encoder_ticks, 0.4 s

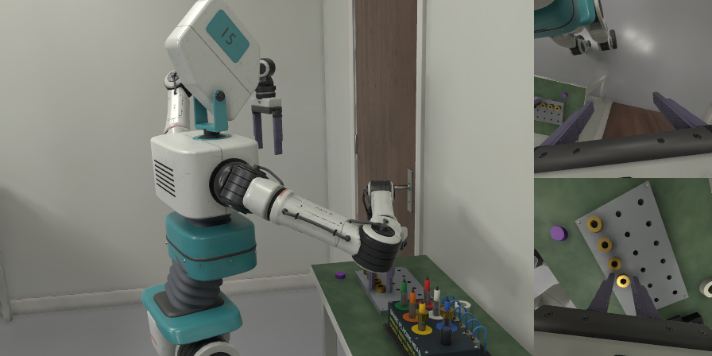R joints 57 52 -62 111 -108 98 19, 421 -245 30, 0 0 -100, 57 -82 0, 37. L joints -21 133 50 107 134 -95 46, 360 255 343, 0 0 -100, 0 100 0, 128. Torso joints 383. Base. Camera -417 -1294 652, 43 87 -23, 89 -45 -5
2699,2635,1341,3312,820,3162,2261,37,1807,3558,2619,3266,3573,962,2571,128,383,0,0,2048

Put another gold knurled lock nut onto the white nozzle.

2699,2635,1341,3312,820,3163,2261,20,1807,3558,2619,3266,3573,962,2571,128,383,0,0,2048
